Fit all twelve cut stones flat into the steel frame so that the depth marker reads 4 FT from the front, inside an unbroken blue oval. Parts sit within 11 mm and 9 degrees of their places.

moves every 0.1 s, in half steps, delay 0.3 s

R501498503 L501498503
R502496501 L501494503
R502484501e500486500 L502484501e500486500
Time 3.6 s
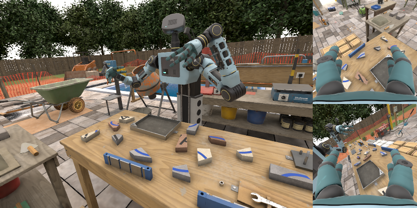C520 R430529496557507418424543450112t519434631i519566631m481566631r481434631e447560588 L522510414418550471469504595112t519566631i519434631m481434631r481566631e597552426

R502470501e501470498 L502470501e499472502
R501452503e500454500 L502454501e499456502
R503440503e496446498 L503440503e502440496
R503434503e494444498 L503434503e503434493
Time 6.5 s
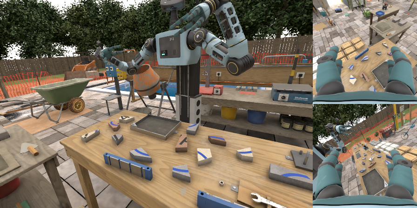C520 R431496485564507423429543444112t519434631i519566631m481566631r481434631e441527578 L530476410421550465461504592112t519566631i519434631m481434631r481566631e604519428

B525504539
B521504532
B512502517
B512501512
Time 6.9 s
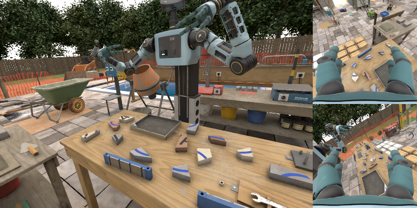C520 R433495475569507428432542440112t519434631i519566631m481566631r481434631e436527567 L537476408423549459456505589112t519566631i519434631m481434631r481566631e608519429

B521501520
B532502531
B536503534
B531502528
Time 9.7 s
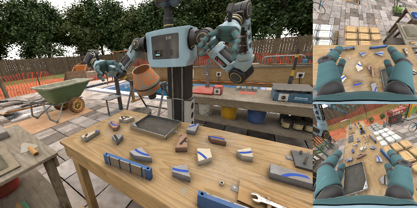C520 R438522445570536438429521432101t519441632i519558633m481558633r481442633e424529547 L555504379444564447422482560099t519559632i519443633m481443633r481557633e612533442

R514624556511496561500t500512501i500483501m500483501r500517501 L570630458530444500500t500493500i500510499m500510499r500490499e486518544
R508622560510494563500t500502500i500497500m500497500r500503500 L570630458526442500500t500504497i500491496m500491496r500509496e481518535
R505620565512492564500t500508500i500487500m500487500r500513500 L572628459523442501500t500497499i500505499m500505499r500495499e478518526
R500616572515490567500t500498499i500502499m500502499r500498499 L572628457520440500500t500502499i500493498m500493498r500507498e477518519
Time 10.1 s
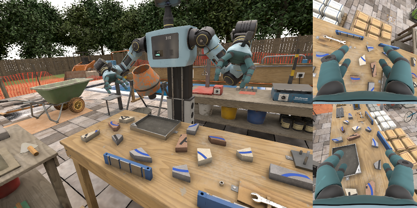C520 R442545453554560441427498432094t519445632i519554632m481554632r481446632e428527559 L566527371458574447409471531078t519550634i519455635m481455635r481545635e611537454

R496612576519490569500t500507499i500490499m500490499r500510499 L574626457517438501500t500495500i500507500m500507500r500493500e475518509
R492608581522488572500t500498499i500503499m500503499r500497499 L577624456515436500500t500499499i500497499m500497499r500503499e470518500
R490602587522486572500t500497499i500506498m500506498r500494498 L579624457513436501500t500495500i500509500m500509500r500491500e466520492
R488590586523486570500t500497499 L580622455509434499500t500499499i500498499m500498499r500502499e483508484
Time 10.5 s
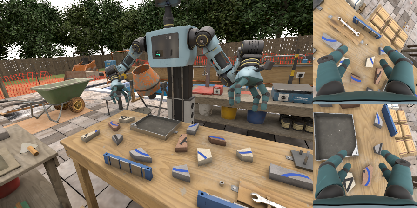C520 R442567464529579447434476428074t519453633i519543633m481543633r481457633e431522569 L579550364476582448405468494080t519550632i519454632m481454632r481546632e607540459

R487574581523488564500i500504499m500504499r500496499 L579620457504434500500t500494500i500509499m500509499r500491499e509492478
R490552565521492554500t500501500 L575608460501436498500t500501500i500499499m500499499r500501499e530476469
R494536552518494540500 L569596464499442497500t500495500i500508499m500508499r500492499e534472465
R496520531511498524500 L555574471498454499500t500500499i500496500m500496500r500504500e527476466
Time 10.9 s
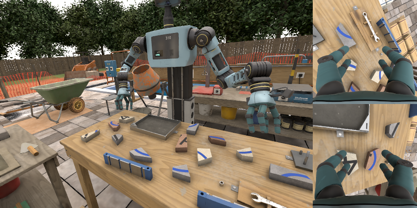C520 R440585478497591458454461420080t519451631i519547632m481547632r481453632e435519576 L593572357494586450415469457073t519546632i519457632m481457632r481543632e603543458

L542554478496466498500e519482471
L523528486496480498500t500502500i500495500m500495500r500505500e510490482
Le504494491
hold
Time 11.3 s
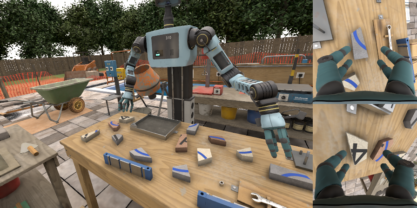C520 R438593488474591466469459414080t519452631i519548631m481548631r481452631e441521579 L606590350512587452434470430066t519543631i519461631m481461631r481539631e608539453

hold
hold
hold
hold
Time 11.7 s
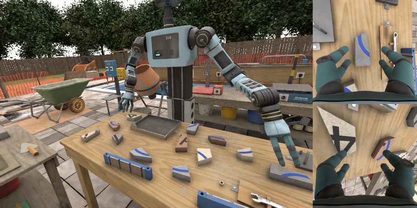C520 R438593488473591467469460414080t519452631i519548631m481548631r481452631e441521579 L609593349517586452441470425072t519545631i519456631m481456631r481544631e609538450

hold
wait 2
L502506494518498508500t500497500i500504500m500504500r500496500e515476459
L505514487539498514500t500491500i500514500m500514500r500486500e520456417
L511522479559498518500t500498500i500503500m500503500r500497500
